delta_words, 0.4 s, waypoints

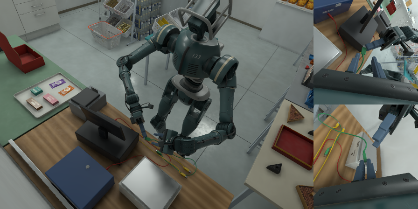R 25 884 585, 38 42 -83, -11 -87 -49, 8. L 80 849 541, -60 62 51, 20 -50 84, 34. Base. Camera 1080, 7 74 67, 99 -10 0

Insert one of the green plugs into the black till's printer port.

R down 1 tipaway 0 close 8 L left 23 down 14 away 15 B500500500
